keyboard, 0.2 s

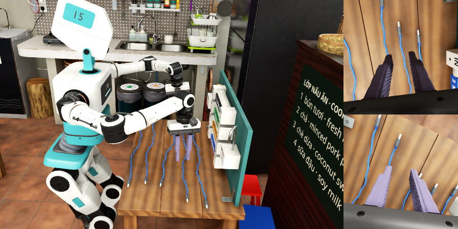R 77 704 1025, 2 100 -8, -97 0 -24, 35. L 79 713 1499, 16 98 10, 99 -16 2, 32. Base. Camera 885, 2 44 90, 100 -4 0

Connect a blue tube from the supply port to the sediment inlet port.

R> d20 f29 s19 k7 q2 l2 L> d19 f28 s2 i8 e2 j1
